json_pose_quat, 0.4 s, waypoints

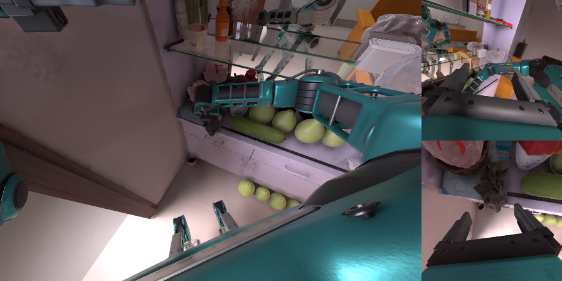R 538 -170 731, 42 -20 -89, -44 -90 0, 94. L 347 -14 1186, -10 -99 -7, -100 10 1, 94. Camera 106 -24 1211, 52 -19 -83, -34 -94 0
{"right": {"position": [0.538, -0.170, 0.731], "rotation": [0.054, 0.946, -0.218, 0.233], "gripper": 0.094}, "left": {"position": [0.347, -0.014, 1.186], "rotation": [0.509, 0.495, -0.539, 0.454], "gripper": 0.094}}

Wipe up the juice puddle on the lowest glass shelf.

{"done": true}
